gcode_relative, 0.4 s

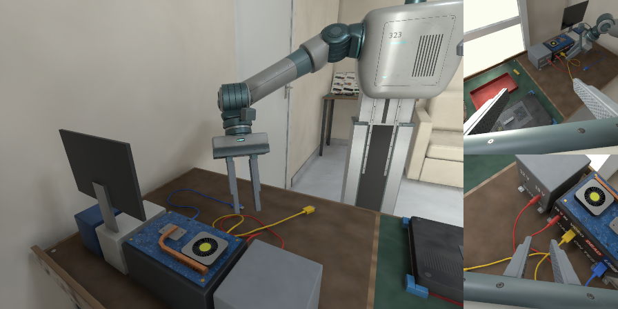R 692 -409 99, 40 22 -89, 48 -88 0, 37. L 551 30 406, 51 -58 -64, -68 -73 12, 128. Base. Camera 1118 -269 400, -87 -35 -36, -35 93 -5

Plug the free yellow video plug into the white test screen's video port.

T1 G91 G1 X-24.7 Y22.5 Z-1.6 A-0.1 B-0.1 C16.6 S36.6
